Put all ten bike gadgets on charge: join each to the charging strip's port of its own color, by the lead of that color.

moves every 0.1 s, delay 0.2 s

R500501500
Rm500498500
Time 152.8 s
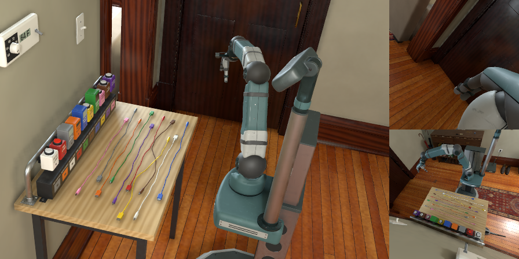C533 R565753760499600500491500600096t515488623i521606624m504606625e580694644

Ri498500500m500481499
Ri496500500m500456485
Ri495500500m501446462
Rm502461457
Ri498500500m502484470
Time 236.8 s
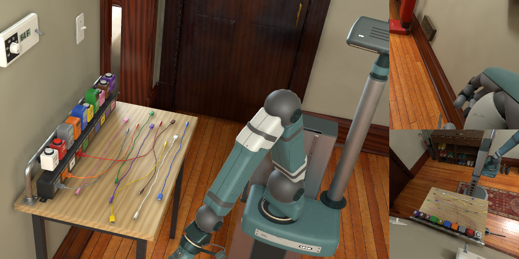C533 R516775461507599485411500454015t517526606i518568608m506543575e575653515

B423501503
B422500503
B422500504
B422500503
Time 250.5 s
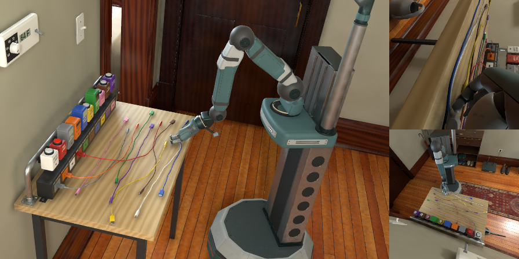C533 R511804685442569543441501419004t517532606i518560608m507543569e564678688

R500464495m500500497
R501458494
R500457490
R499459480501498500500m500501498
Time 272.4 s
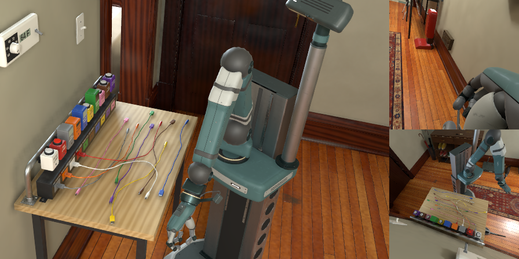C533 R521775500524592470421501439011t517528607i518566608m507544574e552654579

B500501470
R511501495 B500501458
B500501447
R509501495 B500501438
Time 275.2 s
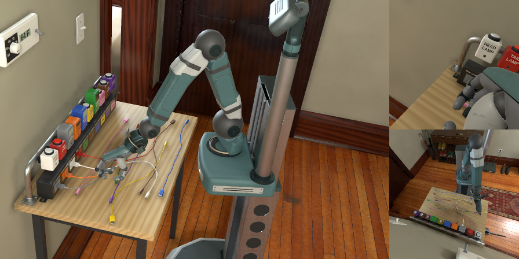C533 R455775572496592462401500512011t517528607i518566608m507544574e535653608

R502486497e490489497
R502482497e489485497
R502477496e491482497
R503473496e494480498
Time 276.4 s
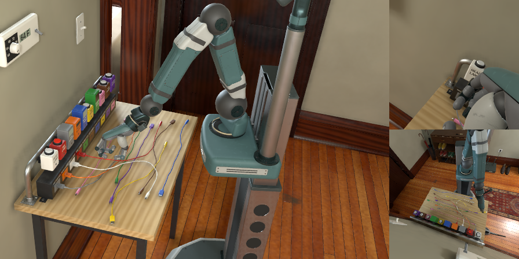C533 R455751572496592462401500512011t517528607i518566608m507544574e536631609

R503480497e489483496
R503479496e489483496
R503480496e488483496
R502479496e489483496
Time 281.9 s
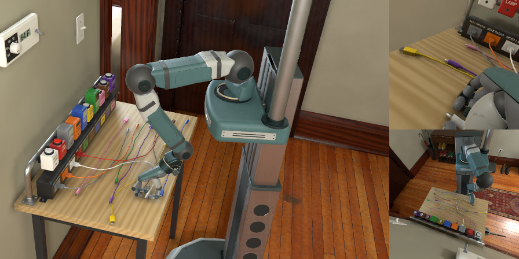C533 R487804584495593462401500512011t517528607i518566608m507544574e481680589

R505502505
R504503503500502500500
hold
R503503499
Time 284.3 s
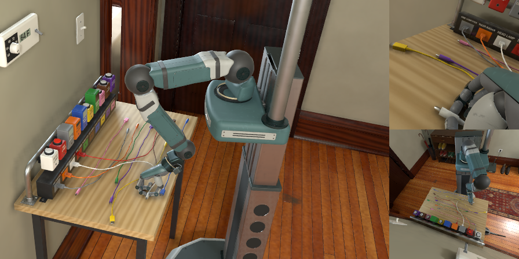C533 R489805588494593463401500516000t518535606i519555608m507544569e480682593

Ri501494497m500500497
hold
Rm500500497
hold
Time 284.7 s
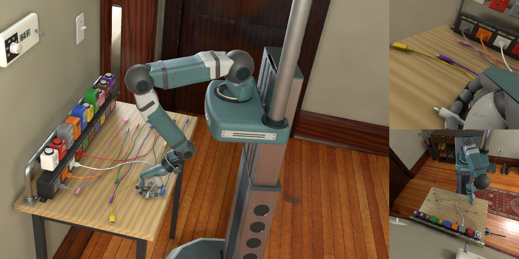C533 R489805588494593463401500517000t518535606i519555608m507544565e480682593

hold
R502495497t501506497i501493496m500501499
R502486497t501509496i502490494m500501500
R501471495500499500500t501508496i502491494
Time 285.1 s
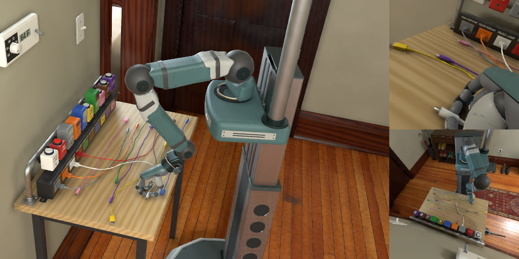C533 R489805588494593463401500516000t518535606i519555608m507544563e480682592

R501459494t501505498i501494497
R500448492500498500500
R497444490t501506497i499494496
R484448486499499500500t501507497i500493495
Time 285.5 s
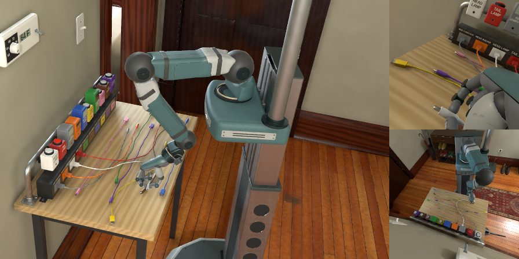C533 R488791587495593463401501516000t518535606i521554608m507545563e480671592

R471454482498502499500t501508496i501492495
R465456482495506496500t501509495i501491494
R466455486492512494500t501510495i502490494
R473459493488519491500
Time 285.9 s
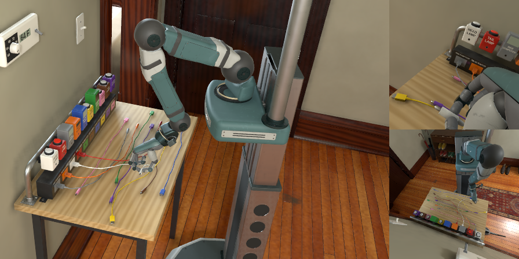C533 R479770582496592461401502516000t518535606i519554608m507545563e486642592

R480466500486524489500
R485476504485527489500
R485482504485528489500
R477486502485528488500
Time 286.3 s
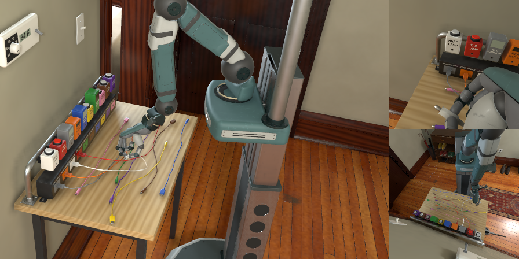C533 R468754580495584447411521541000t518535606i519554608m507545563e500618598

R468487498486528488500
R464489497486528489500
R464490497487529489500
R465491497487529489500
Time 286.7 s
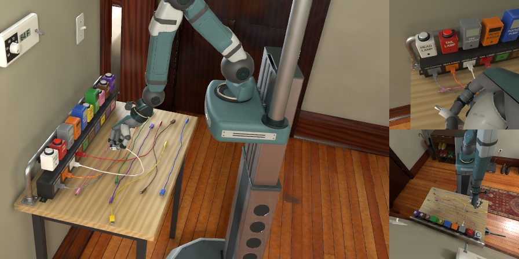C533 R457747580485574434438545564000t518535606i519554608m507545563e506611602

R466493496488529489500
R466500496489530489500
R465509497490529490500
R469526497493523492500
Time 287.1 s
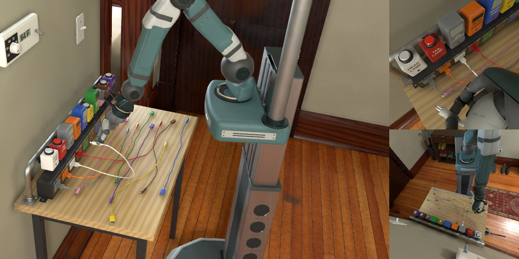C533 R441744578468565431477565573000t518535606i519554608m507545563e507610603

R474542498496515495500
R480550499498508498500
R484549500499504500500
R483541502500502501500
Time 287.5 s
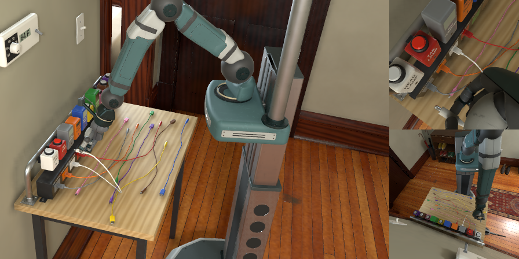C533 R428756577456564437505572569000t518535606i519554608m507545563e497621600

R480531504
R480519504500502500500
R485510503
R493503502t501508496i502491494m500500499
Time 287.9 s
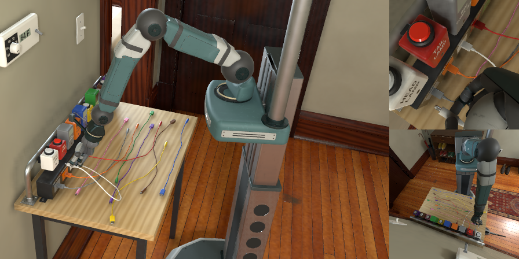C533 R419771578454563438507572569000t518535606i519554608m507545563e487636599

Rt501505498i501494496
R502500500500500501500t501504499i501495497
R502500499
hold
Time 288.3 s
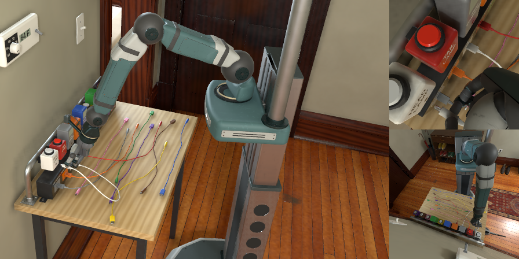C533 R416772579453564438508572569000t518535606i519554608m507545562e485640600

hold
hold
R501500498
R500500496
R500500494
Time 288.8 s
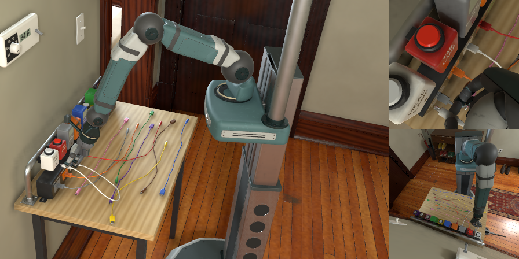C533 R416772579453563438508572569000t518534606i519554608m507545562e485640600

R501500494
hold
hold
hold
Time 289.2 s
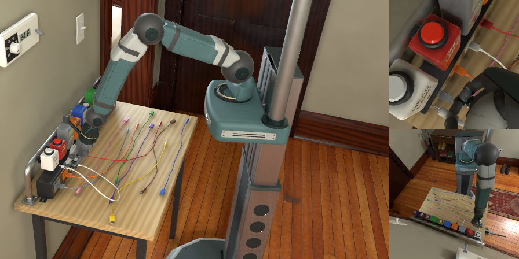C533 R415772578453563438507573568000t518534606i519554608m507545562e485640599

R501501500501500497500
R501501502501501495500
R502501503501501494500
R502500503501501494500
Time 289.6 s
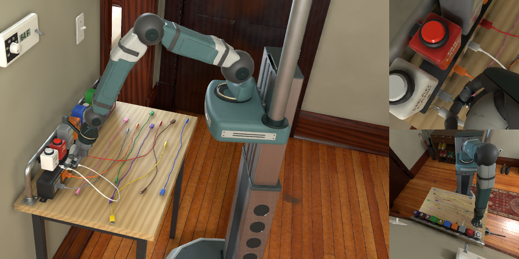C533 R415772578455565439509572569000t518534606i519554608m507545562e485640599

R502500501
hold
hold
hold
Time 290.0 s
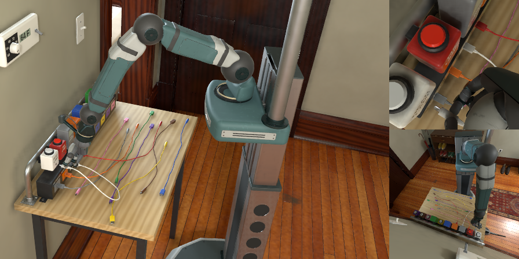C533 R415773579458568440515570570000t518534606i519554608m507545562e485641599

R499500500
R496500501
R494500502
R495500501
R495500501500500501500
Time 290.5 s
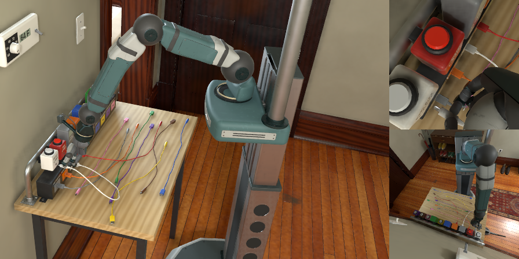C533 R414773579458568440515570570000t518534606i519554608m507545562e484641600

R496499501
R498499502
R498498501t501505498
R498499501500500500500t502506497i501494496
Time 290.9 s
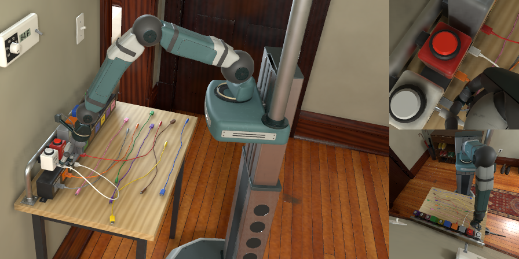C533 R412773580458568440514570570000t517535606i519554608m507545562e484642600

R499499500t502507497i501492495
Rt502508496
Rt502509496i501490494
Rt503510495i502490493
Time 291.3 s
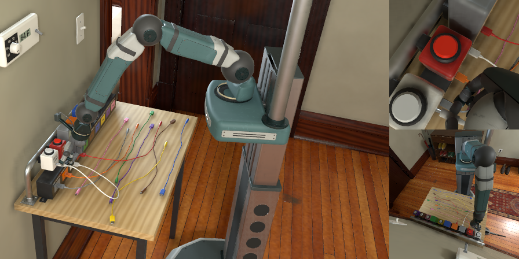C533 R411772581458568440515570570000t517535606i519555608m507545562e484642601

hold
R499500499500501501500t504517490i504484488m500500501
R498500498499502501500t505523486i505479483
R496500499499503501500t504523485i505478482
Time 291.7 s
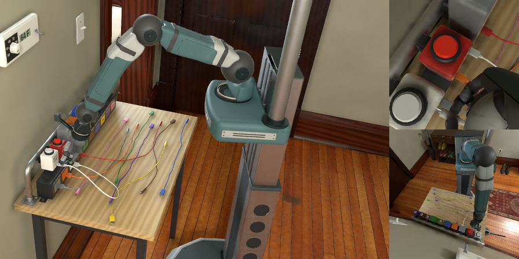C533 R411772581458568440515570570000t517535606i519555608m507545562e484642601

R493499500t504524485
R491499501i506477482
R490499501
R493499500
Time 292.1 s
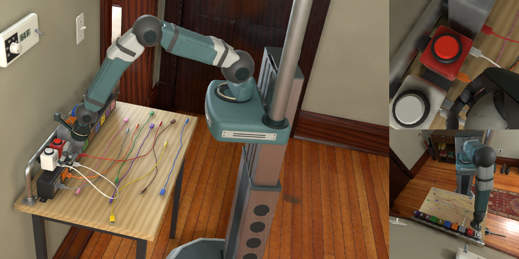C533 R410772580456568441516571569000t516536606i519555608m507545563e484643601

R495498500500500501500
hold
hold
hold
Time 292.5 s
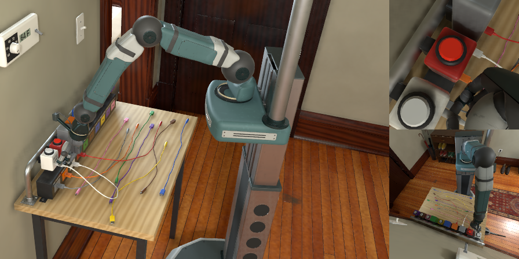C533 R409772581456568441516571569000t516536606i519555609m507545563e483643601

R497499499
R499499499
R501499498
R503499498500499500500
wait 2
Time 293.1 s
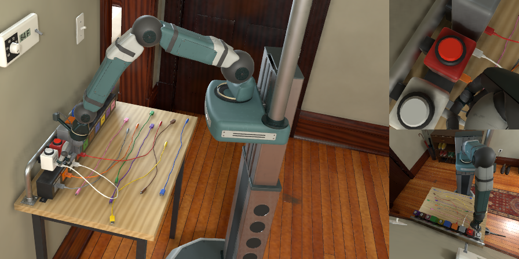C533 R409772581456567441516571569000t516536606i519555609m507545563e483643601

hold
R502499498t503512493i503487491
Rt499500500i500499500
R502499499t500498500i500502500
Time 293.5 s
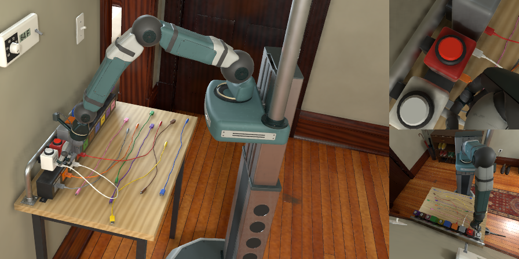C533 R409772580456568441516571569000t517536606i519555609m507545563e483643601

Rt500495500i500504500
Rt500490500i499511499m500499503
Rt500492500i499511498m500499506
Rt500497500i499506499m500498507
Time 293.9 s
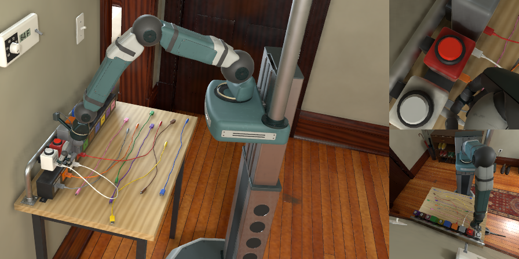C533 R410772580456567441515571569002t517534606i518558609m507545563e484642601

Rm500500506
Ri500498500m500500505
hold
hold
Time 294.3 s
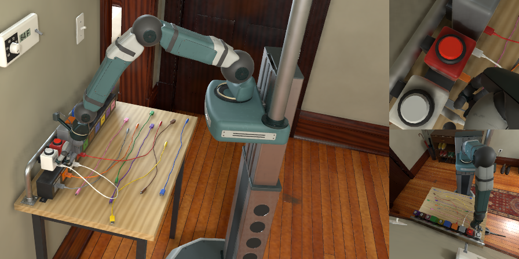C533 R410772580456568441515571569013t517528606i517567608m507543571e484642601

hold
R505498499
R510495497500499500500
R518489495
R529484493500498501500
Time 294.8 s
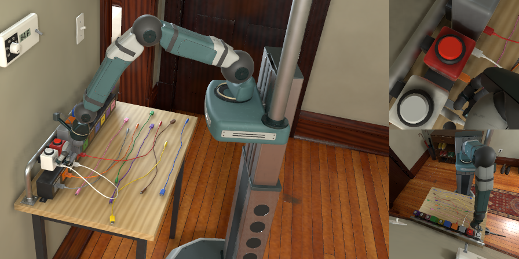C533 R410772580456568441515571569012t517528606i517566608m507543574e484642601

R539480490500497500500
R546480488500496500500
R551481491501494501500
R554484497502491502500
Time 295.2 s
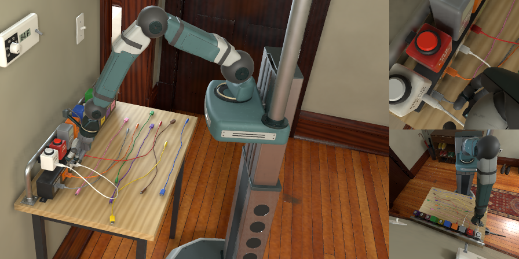C533 R420766578458567439513571569012t517528606i517566608m507543574e489633599

R550491513504488503500
R541501534507484506500
R532510550509482508500
R526514557511482508500
